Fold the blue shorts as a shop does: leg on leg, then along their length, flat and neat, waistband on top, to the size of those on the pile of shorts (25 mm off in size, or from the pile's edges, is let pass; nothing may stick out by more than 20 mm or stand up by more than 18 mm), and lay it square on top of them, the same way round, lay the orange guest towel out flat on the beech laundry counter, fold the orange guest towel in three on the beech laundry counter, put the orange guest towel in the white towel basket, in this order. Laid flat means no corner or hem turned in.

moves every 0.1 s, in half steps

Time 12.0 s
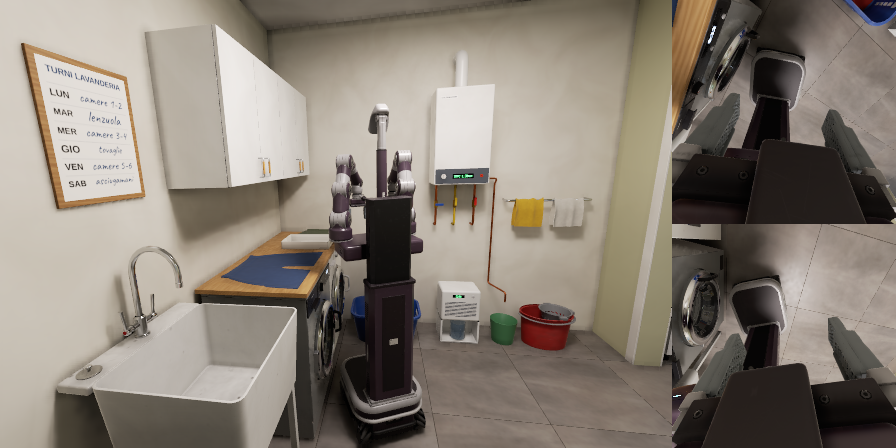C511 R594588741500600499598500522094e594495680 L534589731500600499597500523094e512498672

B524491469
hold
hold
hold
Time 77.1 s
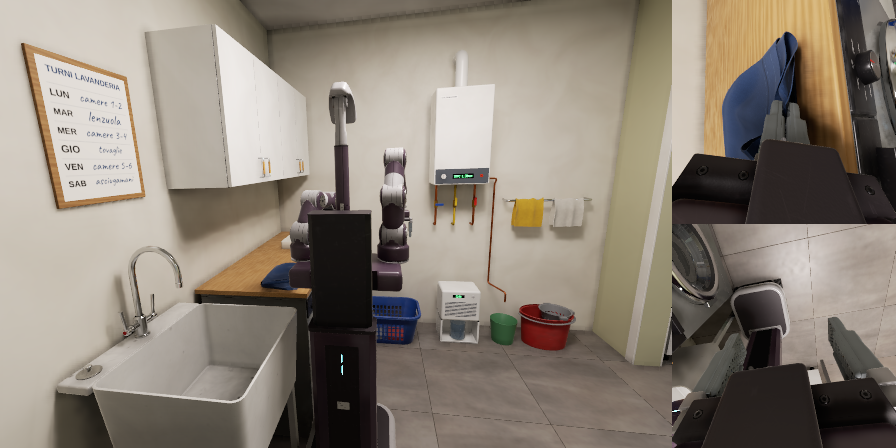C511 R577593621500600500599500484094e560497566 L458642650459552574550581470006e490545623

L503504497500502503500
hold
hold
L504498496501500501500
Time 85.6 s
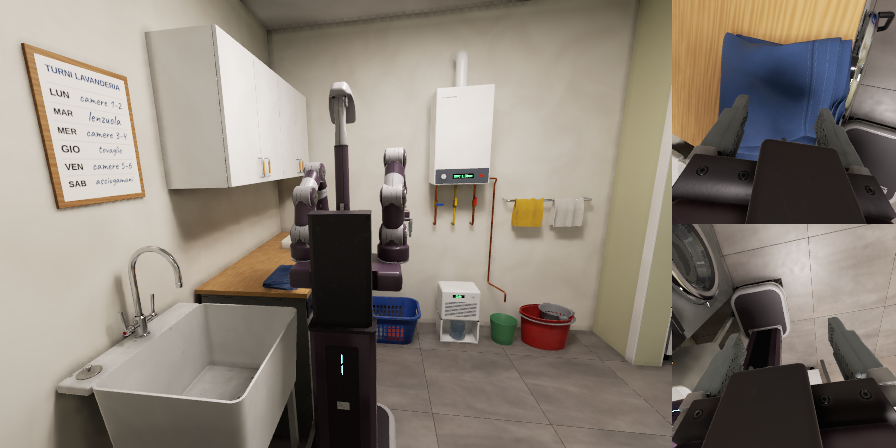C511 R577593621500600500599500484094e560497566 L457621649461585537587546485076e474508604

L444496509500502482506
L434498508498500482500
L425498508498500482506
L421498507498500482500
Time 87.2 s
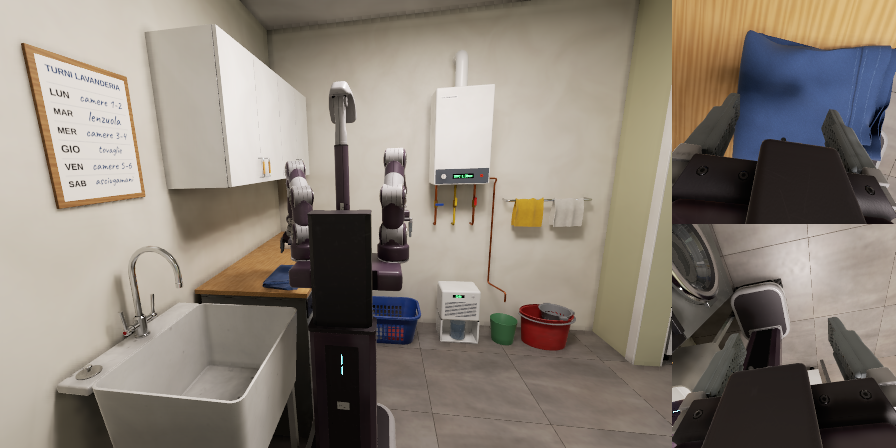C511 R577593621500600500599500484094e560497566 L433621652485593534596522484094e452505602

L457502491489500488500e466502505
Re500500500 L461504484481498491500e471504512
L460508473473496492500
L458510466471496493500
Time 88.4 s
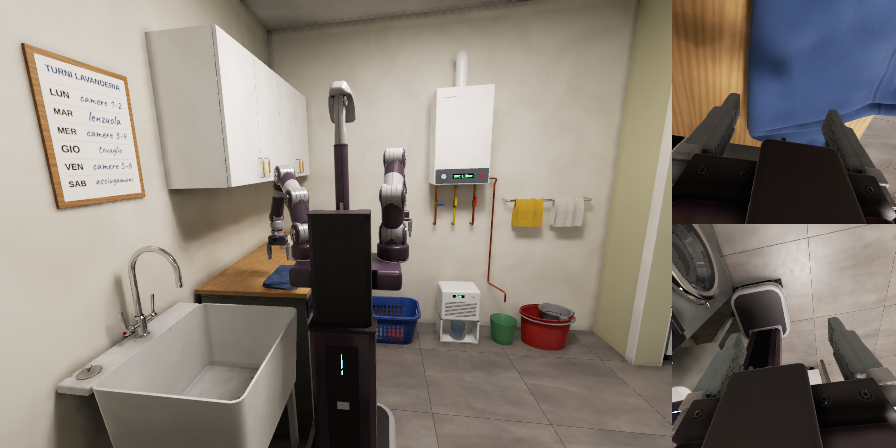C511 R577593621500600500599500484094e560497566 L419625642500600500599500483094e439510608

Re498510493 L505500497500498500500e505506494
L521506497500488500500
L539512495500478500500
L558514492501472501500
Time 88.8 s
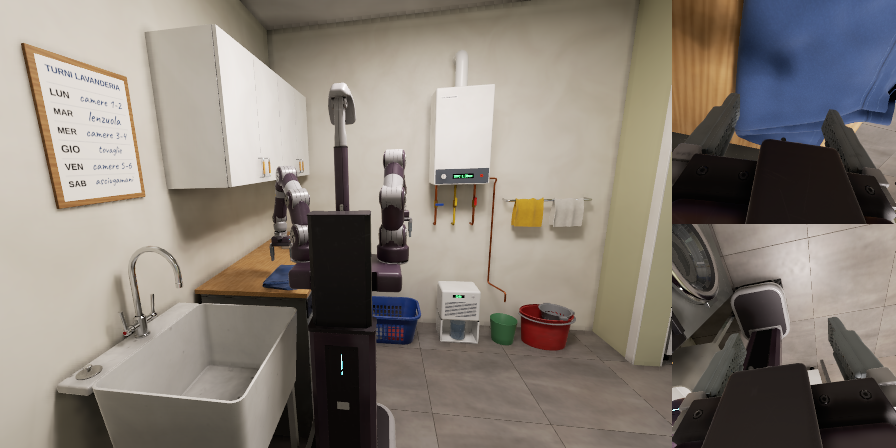C511 R577593621500600500599500484094e560498565 L425627641500600500600500494094e441511608

L567520491501470501500
L570522490500472500500
L569526489500472500500
L560526489500472500500
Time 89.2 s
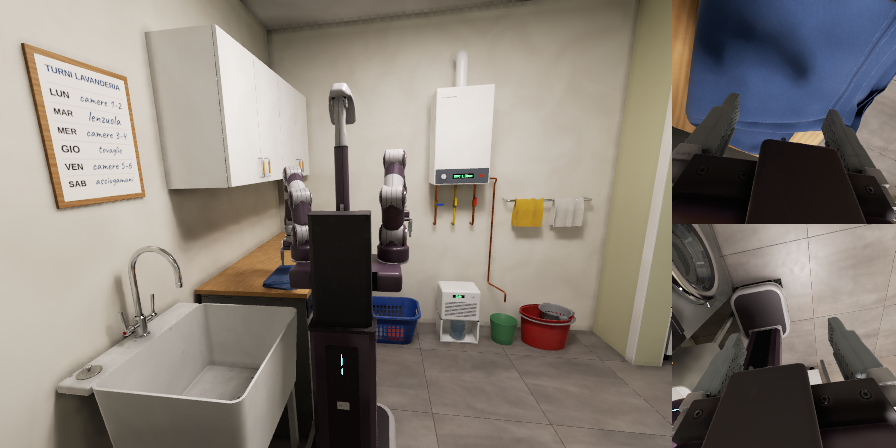C511 R577593621500600500599500484094e560498565 L439632640498600499599502515094e448511611

L551526491501472499500
L538528494501480499500
L527532494500486500500
L521534495500490500500
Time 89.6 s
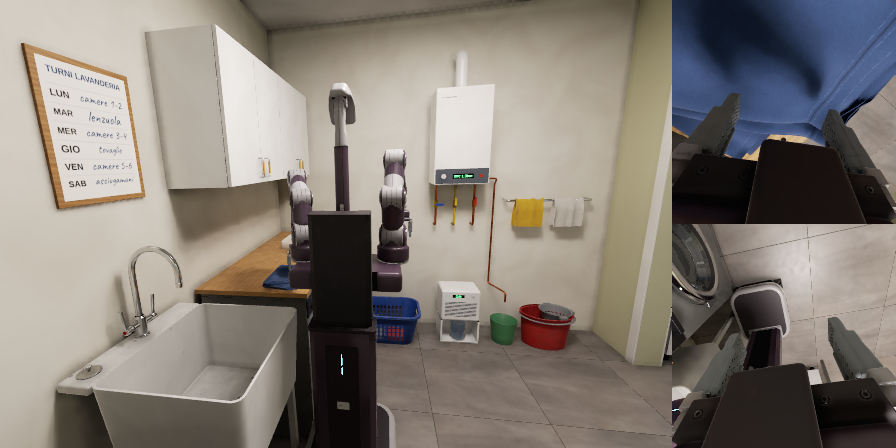C511 R577593621500600500599500484094e560498565 L446638639498600499596503529094e452515615

L518534492500490500500
L514530494501490501500
L512524495501492501500
L508514497
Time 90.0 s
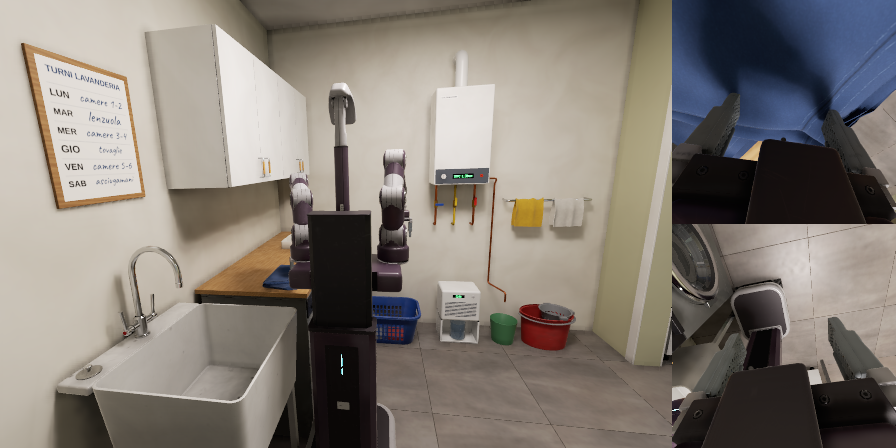C511 R577593621500600500599500484094e560498565 L449644638497600499594503535094e453520619

L503504497500498500500
hold
L500498497
hold
L500504497
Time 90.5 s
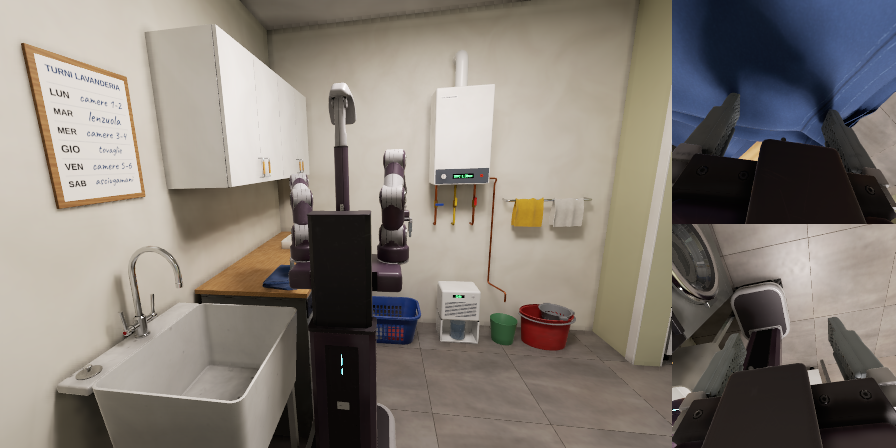C511 R577593621500600500599500484094e560498565 L449645638497600499593503536094e453520620

L499508499
L499510499
L499510499
L500510497
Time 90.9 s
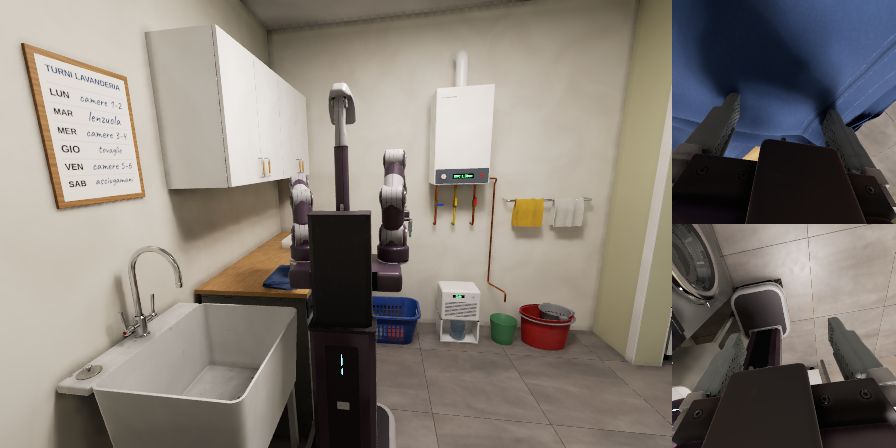C511 R577593621500600500599500484094e560498565 L449647638497600499593503535094e453522621

L500510497
L500510497
L499510499500502500500
L499510499
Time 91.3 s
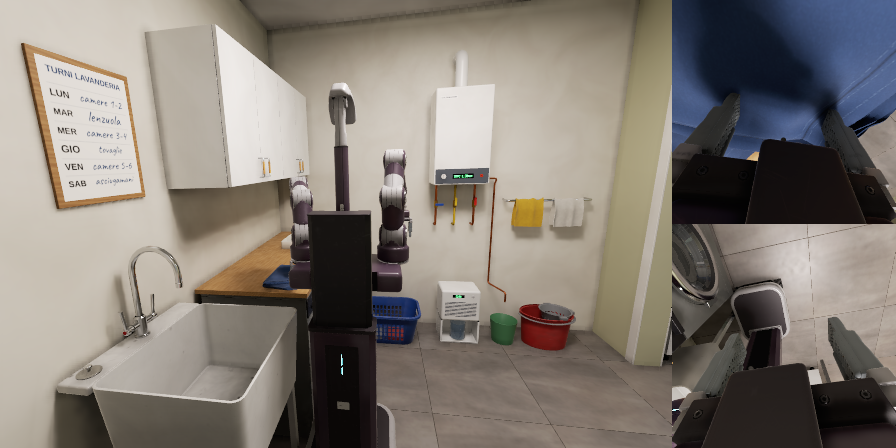C511 R577593621500600500599500484094e560498565 L448650638497600499594503535094e453524622

L499510499
L500498497
hold
hold
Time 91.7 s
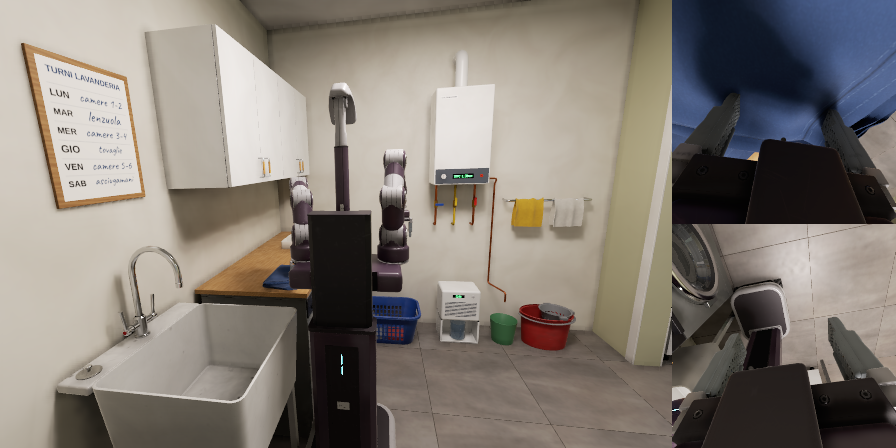C511 R577593621500600500599500484094e560498565 L448650638497600499594503535094e453525622

hold
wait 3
L500500497
L500500494
L501498490
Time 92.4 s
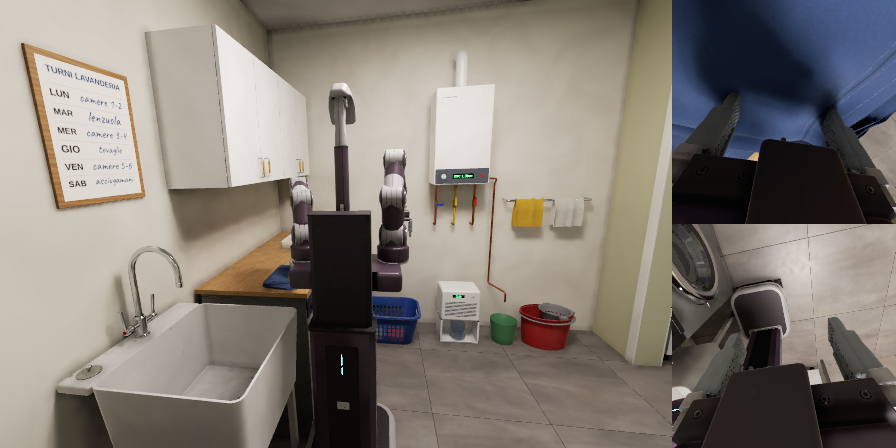C511 R577593621500600500599500484094e560498565 L449650637497600499594503535094e453525622

L501500487
L501500484
L501500484
L501500484
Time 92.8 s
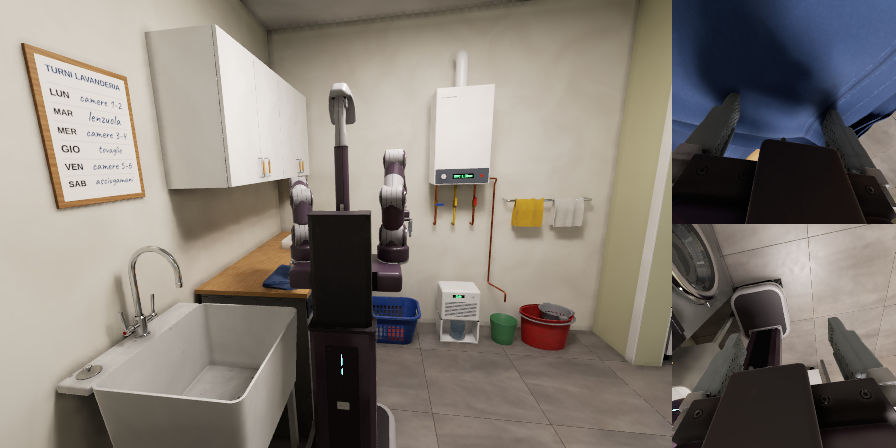C511 R577593621500600500599500484094e560498565 L449650635497600499594503535094e453524621

L502500483
L502498486
L502500486
L501500487
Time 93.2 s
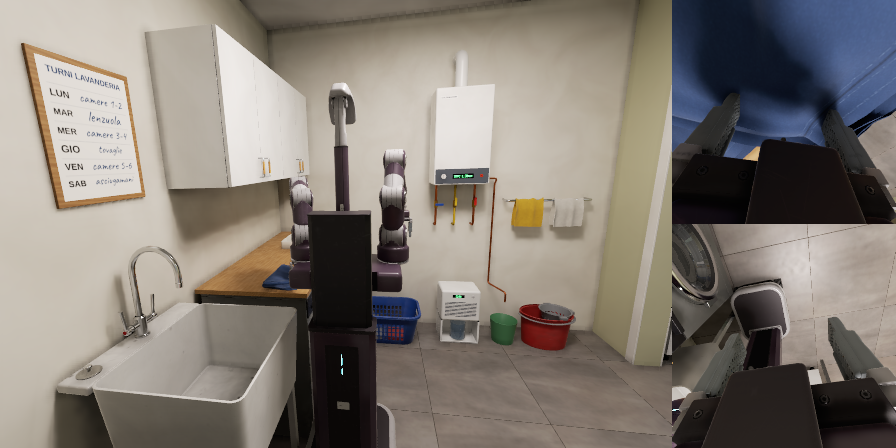C511 R577593621500600500599500484094e560498565 L449650632497600499594503535094e453524619

L502500489
hold
hold
hold
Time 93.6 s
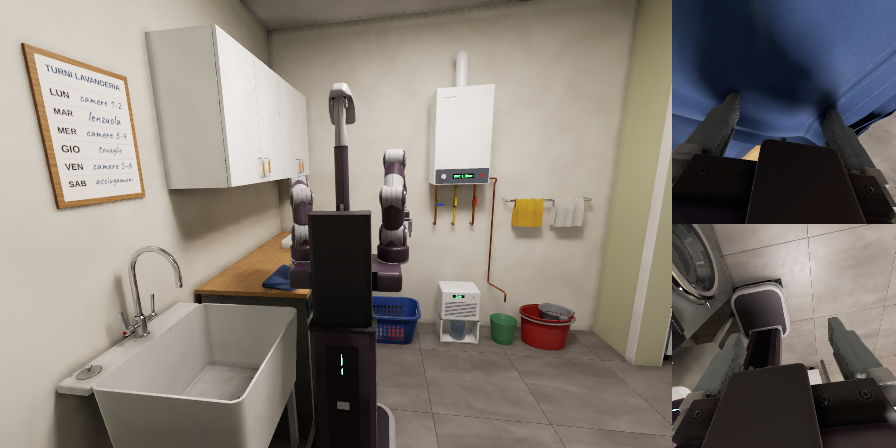C511 R577593621500600500599500484094e560498565 L449650632497600499594503535094e453524619

L499482499503500500500
L499464499507500501500
L497452500507498501500
L496448504507498501492
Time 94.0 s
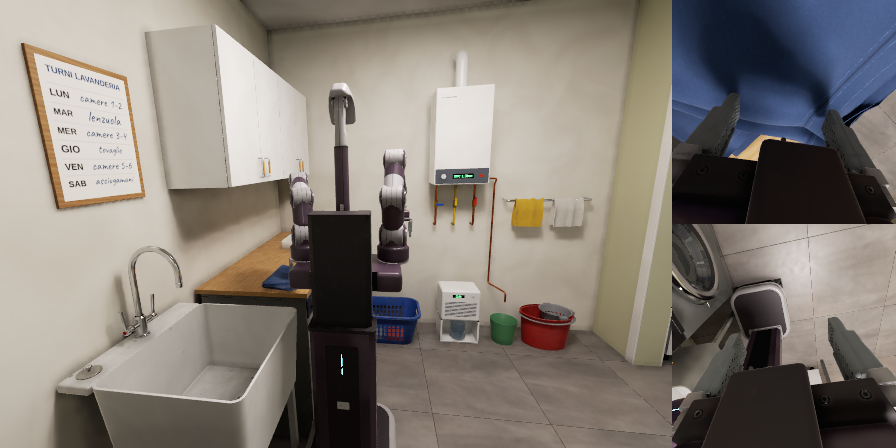C511 R577593621500600500599500484094e560498565 L449642632496600503593502536094e454519614

L492444512507494501500
L491444519507490501491
L489440528504488501500
L486440533504488501492
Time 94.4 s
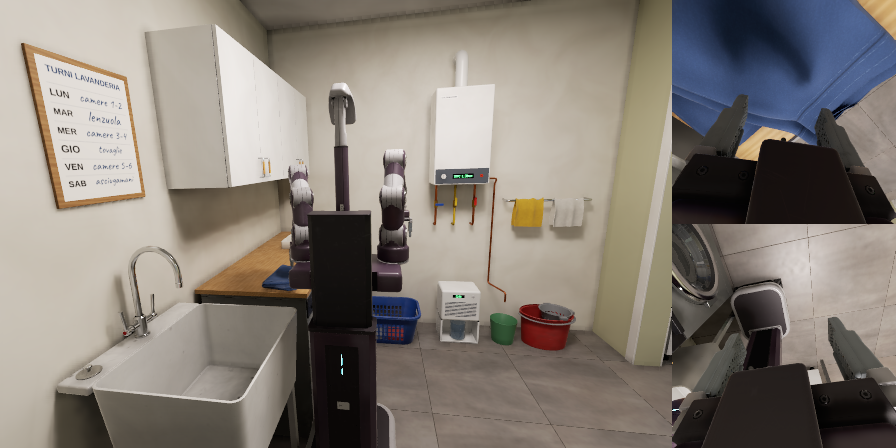C511 R577593621500600500599500484094e560498565 L447630637495600507591502542069e454510607

L484442536506488503500
L482444538507488501491
L485452535507488501500
L490464526504490501500
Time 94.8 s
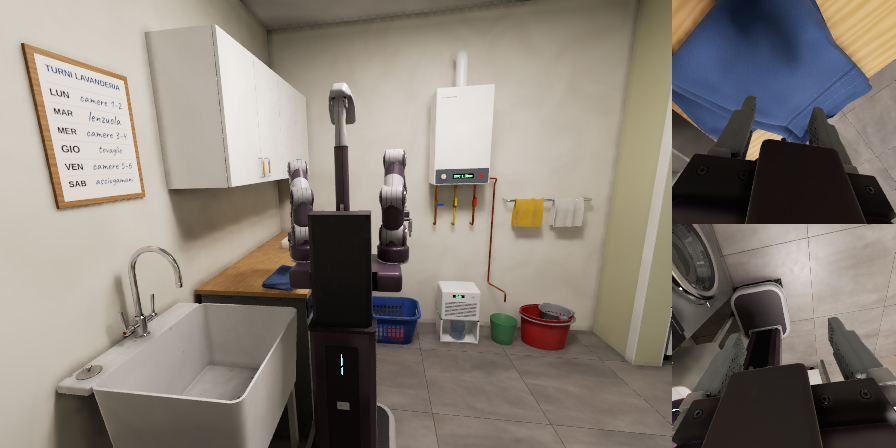C511 R577593621500600500599500484094e560498565 L444621643494599511587500549060e455505602

L495478514503494503500
hold
hold
hold
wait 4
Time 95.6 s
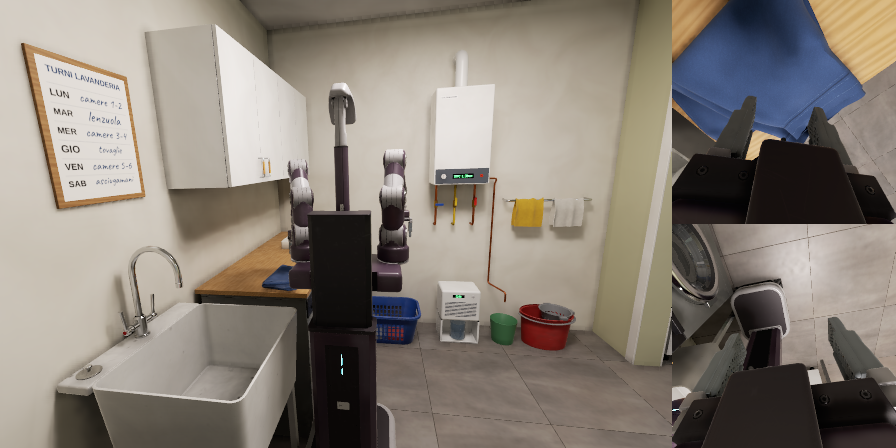C511 R577593621500600500599500484094e560498565 L443618645492599512586501551060e455504600

B500499502
B500495506
B501490513
B502485520
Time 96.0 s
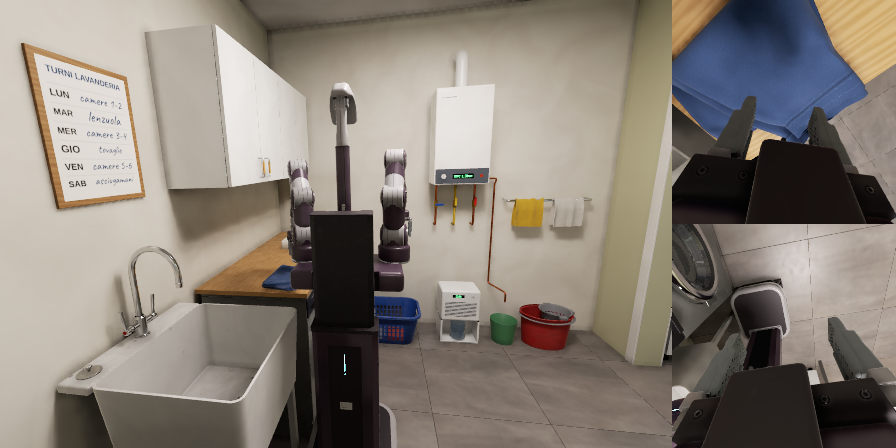C511 R577593623501600500599499486094e561498566 L443619643492599512585501553060e456504599

B502479527
B502474534
B503469541
B504464547
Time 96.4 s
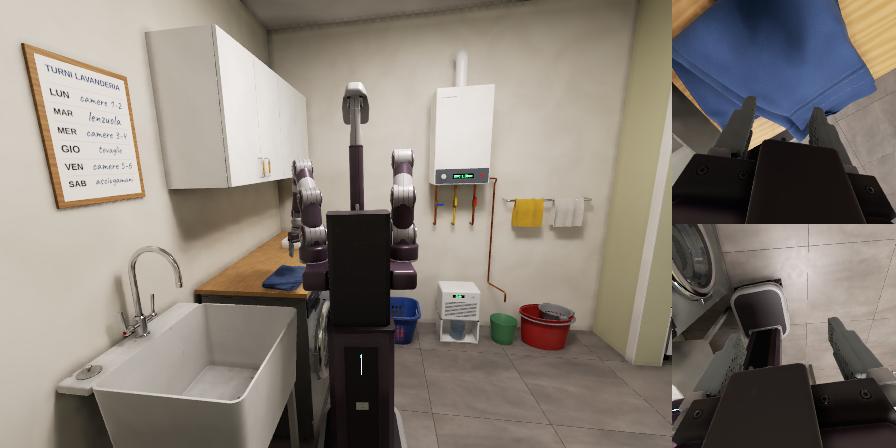C511 R580593628500600500600500495094e569498571 L444618637491599511580501560060e462504594

B505459554
B506456559
B507452564
B507448569
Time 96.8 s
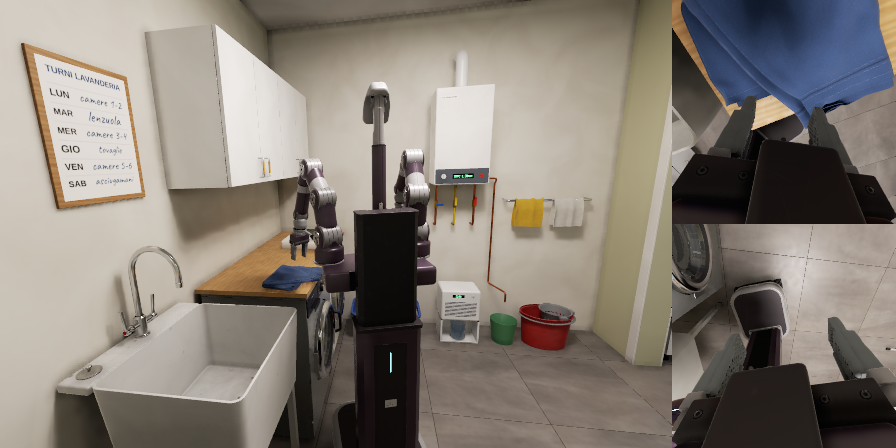C511 R584593641501600500599499514094e582498581 L449619623489599509567501575060e472504585

B507446572
B508442577
B509440580
B509437583
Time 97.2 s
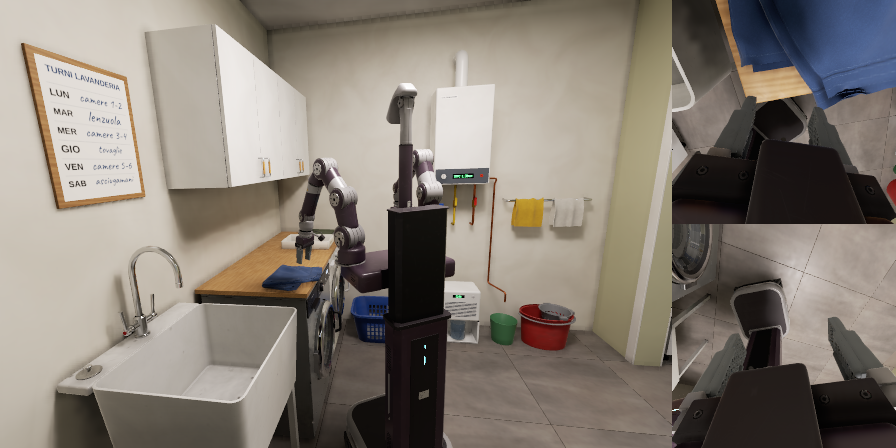C511 R585593656500600500593500536094e596498597 L457618609487599506548500588060e488504577

B509436585
B510434587
B510435587
B510434588
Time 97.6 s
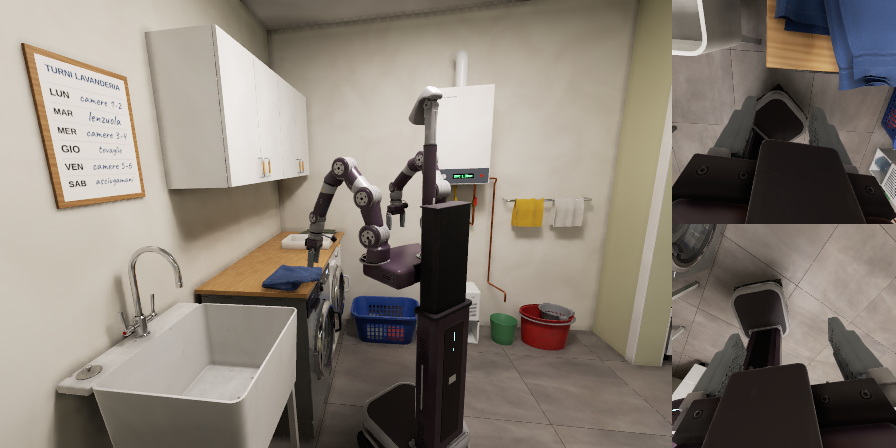C511 R582593673500600500581500558094e608498619 L470618595486599503525501597060e508504572

B510434588
B510434587
B510436586
B510437584
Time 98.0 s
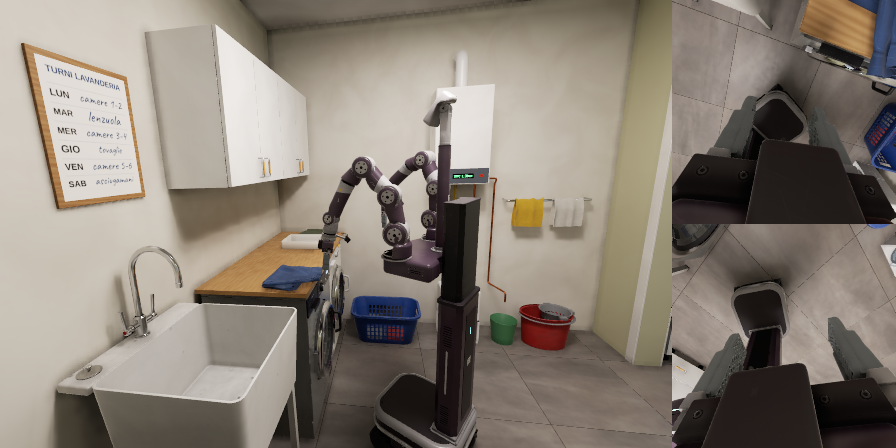C511 R575593689500600500564500577094e614498643 L486618585486599499500501600060e528504573

B509439581
B508441579
B508444574
B508446571
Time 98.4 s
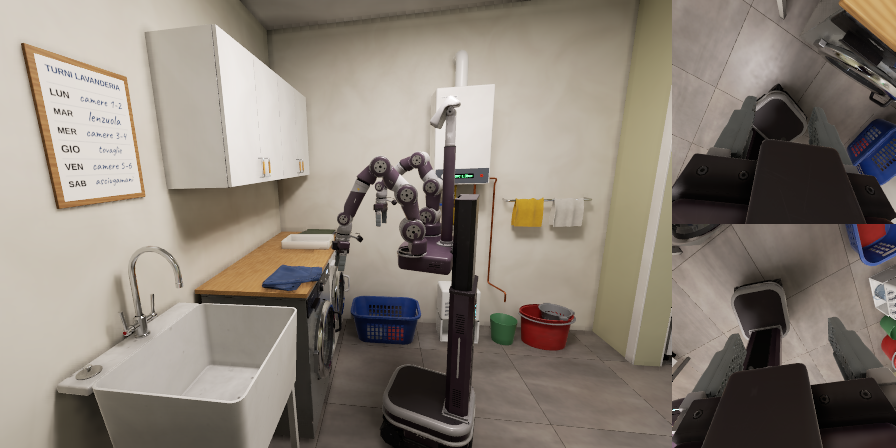C511 R566593701500600500545500589094e613498665 L502618580486599496477501597060e546504577

B507450566
B506454561
B505458556
B504462550
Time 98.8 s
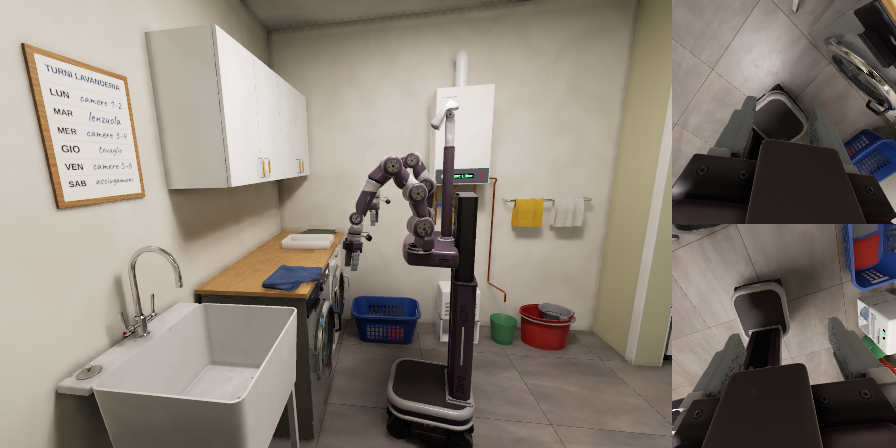C511 R556593709500600500529500596094e609498682 L514618579487599494461501592060e559504584

B504467544
B503472537
B502477531
B502482524
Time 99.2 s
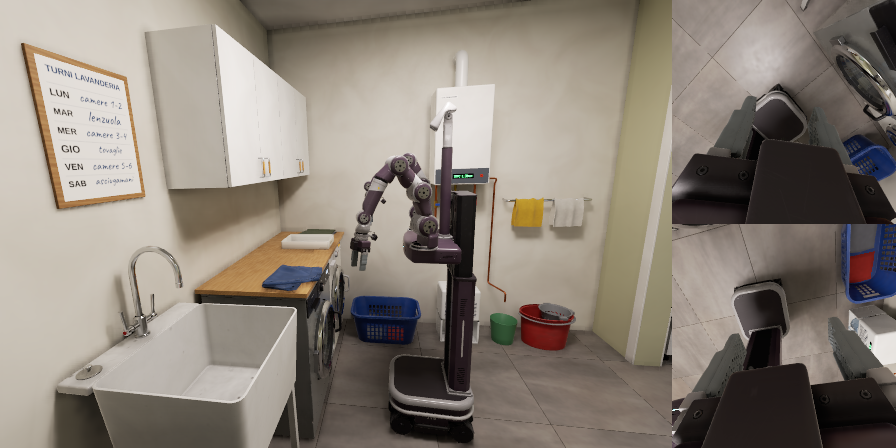C511 R550593713500600500519500598094e606498692 L522618579488599492451501587060e567504589

B501488516
B501493509
hold
hold
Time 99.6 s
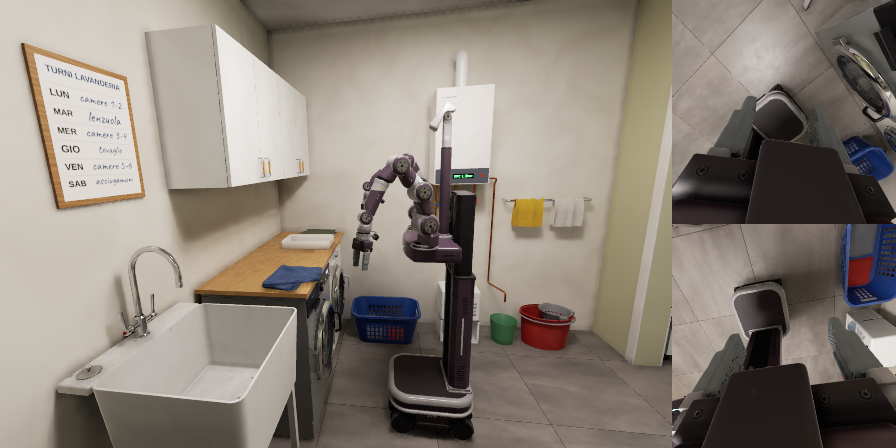C511 R549593713500600500517500599094e604498695 L524618579488599492449501586060e569504591

hold
hold
hold
hold
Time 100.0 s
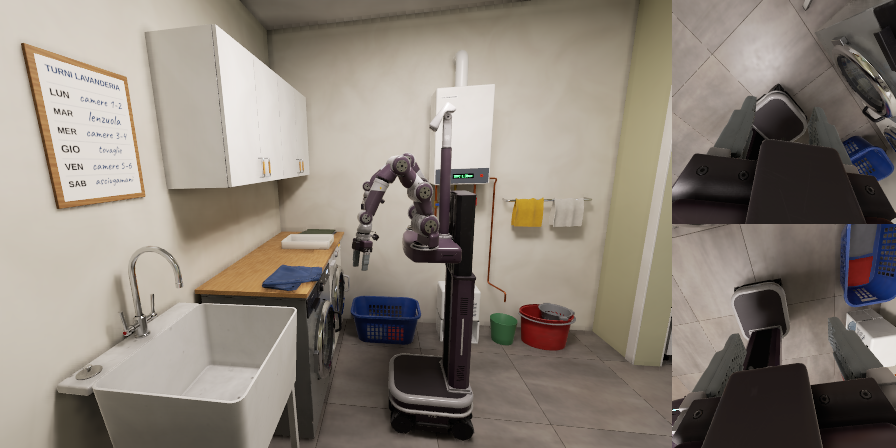C511 R549593713500600500517500599094e604498695 L524618579488599492449501586060e569504591

B505500500
B514500500
B526500501
B537500501
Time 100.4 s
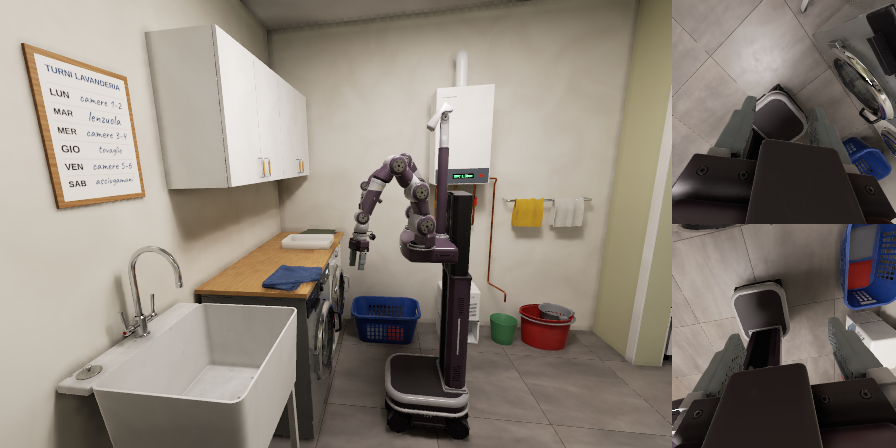C511 R543593714499600500517500599094e599498696 L518618580488599492449500586060e563504592

B547500501
B555500501
B561500501
B565501501
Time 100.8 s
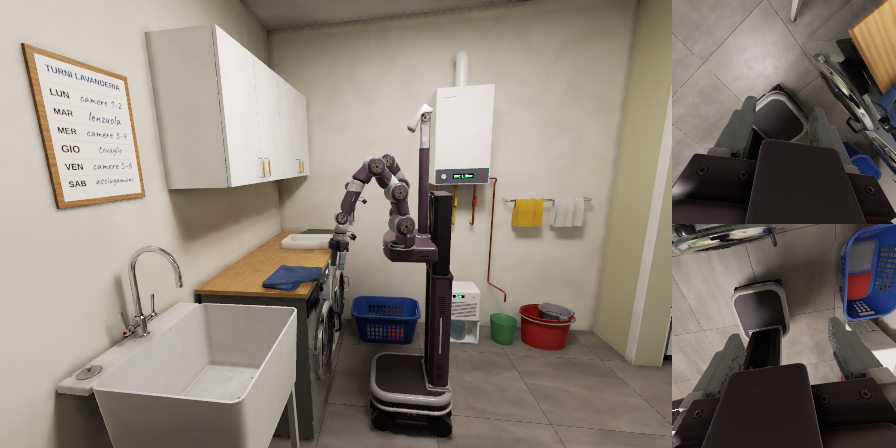C511 R518593718500600500517500599094e577498700 L494618584488599492449501586060e542504595

B568501501
B567500501
B565500501
B561500501
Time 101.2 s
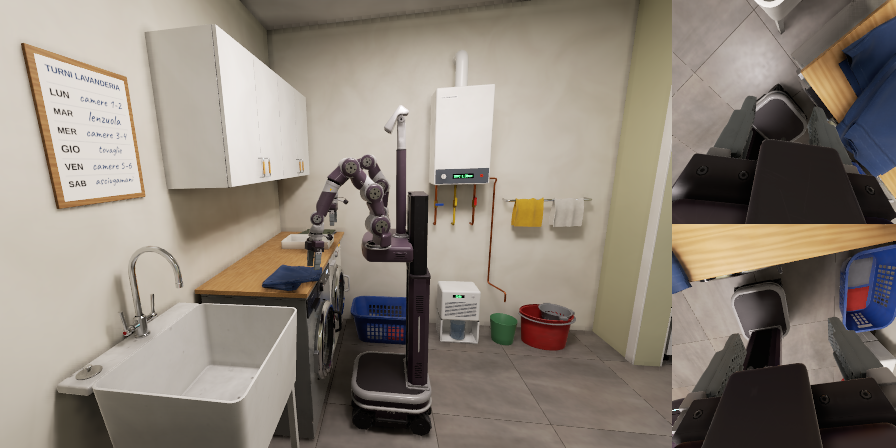C511 R490594722500600500516500599094e550498704 L466619588488599492449501586060e515504600

B556501501
B547501501
B537500501
B526500501
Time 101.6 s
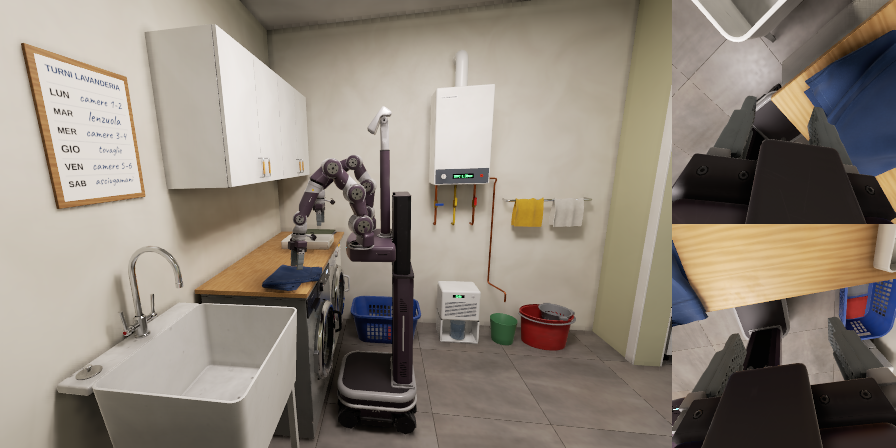C511 R472594725500600500516500599094e530498707 L448619590489599492449501586060e495504603

B515500500
hold
hold
hold
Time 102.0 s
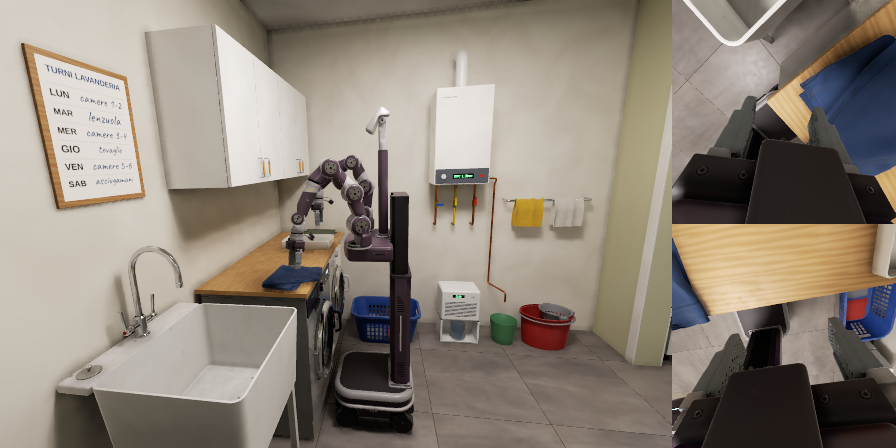C511 R471593725500600500516500599094e526498708 L447618591488599492449501586060e492504603

hold
hold
hold
hold
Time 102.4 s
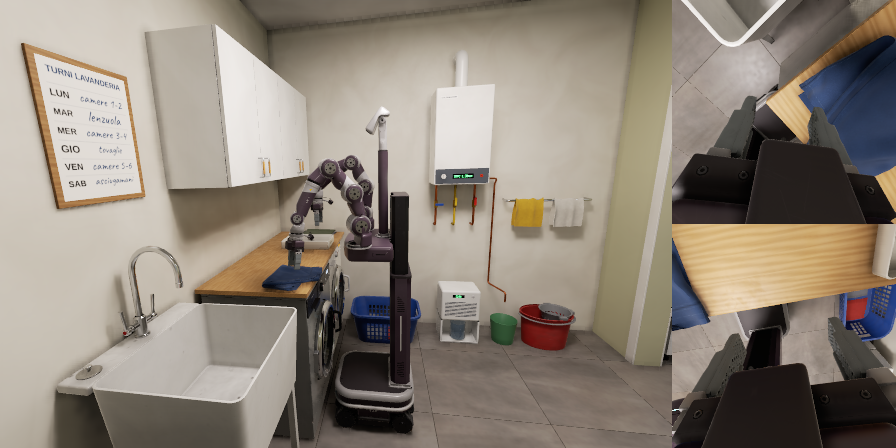C511 R470593725500600500516500599094e526498708 L446619591488599492449501586060e491504603

hold
L498500520501490499504
L491504540501480499508
L486506557503476500500
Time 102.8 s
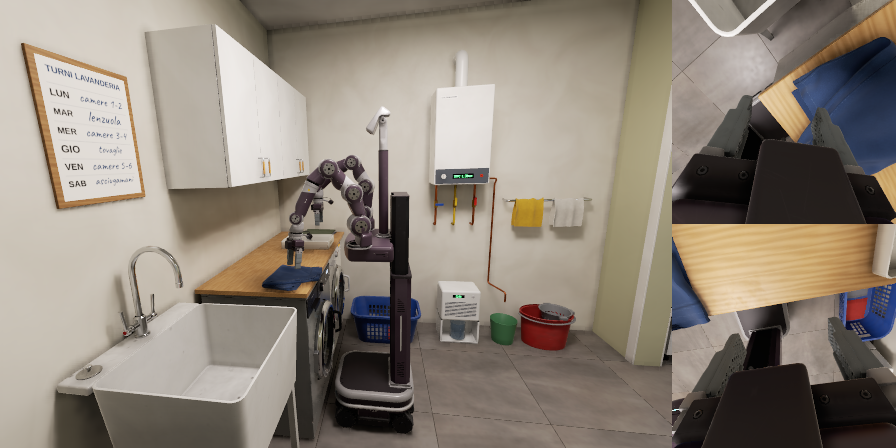C511 R470593725500600500516500599094e526498708 L445619596490599491441501581068e490504605

L484506566504474498504
L482506575504474498500
L480506579504474498505
L481508582506476500500
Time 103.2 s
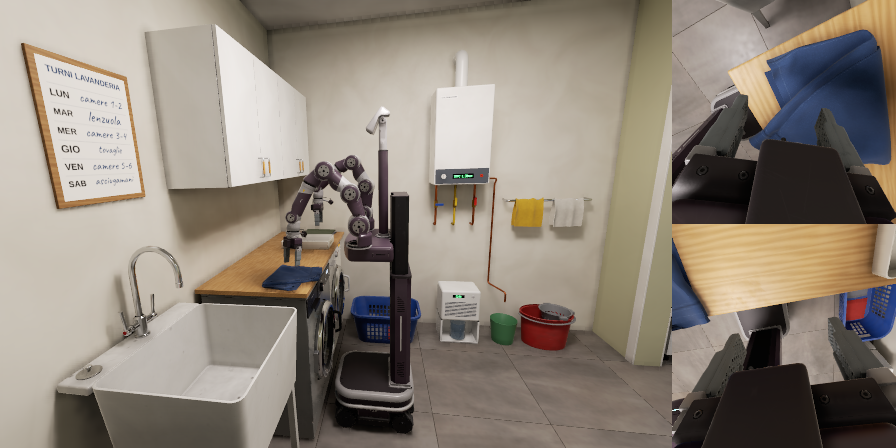C511 R470593725500600500516500599094e526498708 L441621611493599491427501568077e486507612

L482510586506476500504
L482510589504474498500
L484510587504474498504
L488512583506476500500
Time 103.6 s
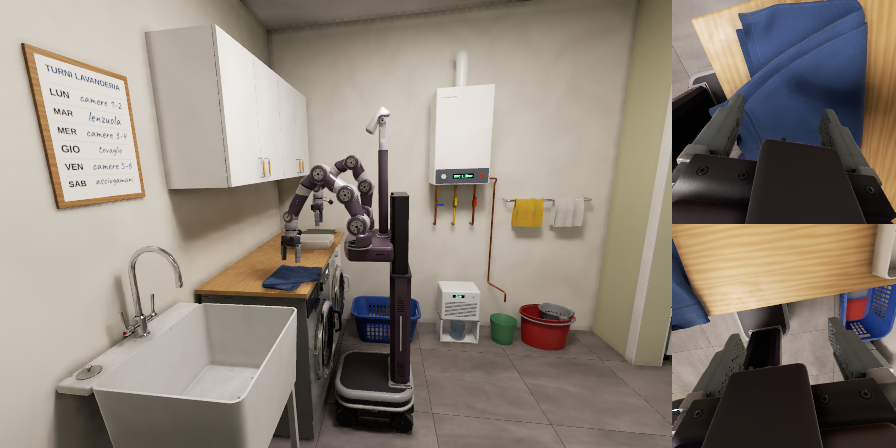C511 R470593725500600500516500599094e526498708 L437623629496600492416501554085e481510621

L490512580506476500500
L495514578506478500500
L496518580506482500504
L498524581507484498500
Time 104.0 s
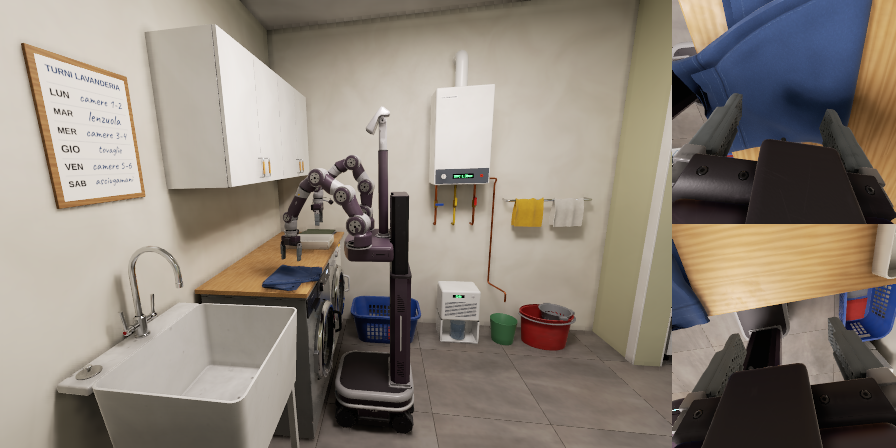C511 R470593725500600500516500599094e526498708 L435627645498600494409500541089e478515630

L499528582507486498500
L499530582506486500500
L500530581506486500503
L503530575506484500500
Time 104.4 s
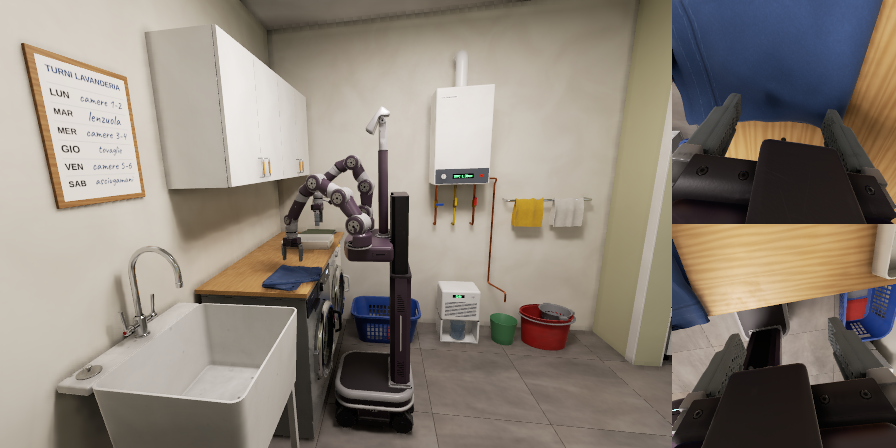C511 R470593725500600500516500599094e526498708 L435633662499600496405500531092e474522639

L502528566506484500500
L502524558506484500500
L501518547506486500500
L501508525506492500500
